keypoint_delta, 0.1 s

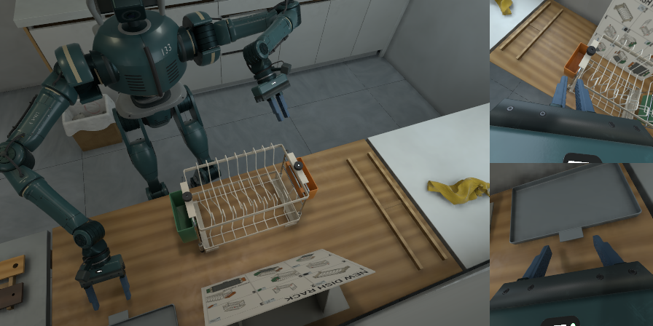R -358 943 166, 23 71 -67, -95 1 -32, 78. L 140 693 668, 45 71 -55, -78 0 -63, 16. Base. Camera 1000, 2 82 57, 100 -3 0

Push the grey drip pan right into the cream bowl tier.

R500502498501499500501499500 L500500500 B500500500
